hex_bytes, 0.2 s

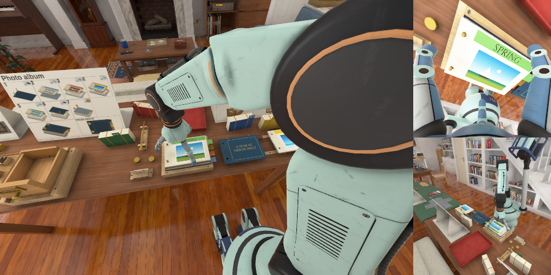R -105 486 296, 1 100 -1, 99 0 16, 142, tips 0 -90 142, 78 45 142, -78 45 142. Base. Head -10 55. Camera 1421, 0 82 57, 100 0 0

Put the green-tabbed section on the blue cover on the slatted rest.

8017FF85A800800800000800800800800800800800800800800800800800800
